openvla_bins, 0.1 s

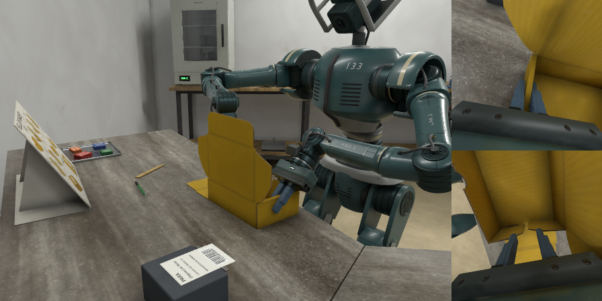R 6 62 1120, 3 96 29, -80 20 -57, 37. L 124 144 950, -57 80 -18, -60 -25 76, 10. Base. Camera 466, -1 -96 -30

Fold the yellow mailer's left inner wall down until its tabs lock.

128 128 128 128 128 128 91 128 132 129 127 128 129 20 128 128 128
